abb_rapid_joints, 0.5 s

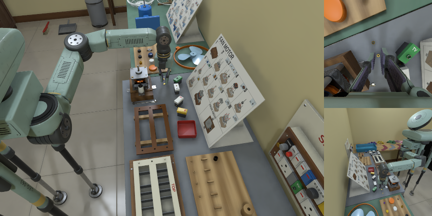R joints -81 105 94 83 74 88 -71, 672 366 33, 0 0 -100, 94 -34 0, 14. Torso joints 553. Base. Camera 571 -477 770, 6 66 -75, 99 -14 -4
MoveAbsJ [-81.5,105.3,94.3,83.5,74.2,87.8,-71.2], vmax, fine, tool0;
g_MoveTo 14.3;
Set_torso [553.4];
Set_base [0.0,0.0,0.0];

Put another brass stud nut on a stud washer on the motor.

MoveAbsJ [-81.3,104.4,95.3,83.9,75.1,86.6,-72.0], vmax, fine, tool0;
